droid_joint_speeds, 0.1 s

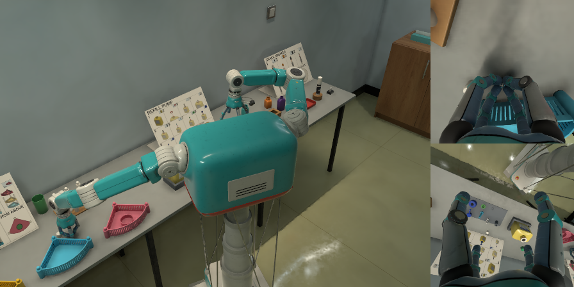R joints 87 50 -62 118 102 -97 -3, 361 -135 382, 0 1 -100, 0 100 1, 126, tips 0 -73 123, 72 0 123, 0 72 123, -72 0 123. L joints 9 73 -38 50 -85 56 -111, 264 733 20, 0 2 -100, 20 -98 -2, 8, tips 0 10 122, 10 0 123, 0 -11 123, -11 0 122. Torso joints 525. Base. Camera -1081 472 1396, 76 -26 -60, -35 -94 -3

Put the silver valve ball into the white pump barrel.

[0.00, 0.00, 0.00, 0.00, 0.00, 0.00, 0.00, 0.00, 0.000, 0.000, 0.000, 0.000, 0.000, 0.000, 0.000, 0.000, 0.000, 0.000, 0.000, 0.000, -0.25, 0.59, 0.10, 0.83, 0.13, 0.08, 0.47, 1.00, 0.000, 0.000, 0.000, 0.000, 0.000, 0.000, 0.000, 0.000, 0.000, 0.000, 0.000, 0.000, 0.000, 0.000, 0.000, 0.00]
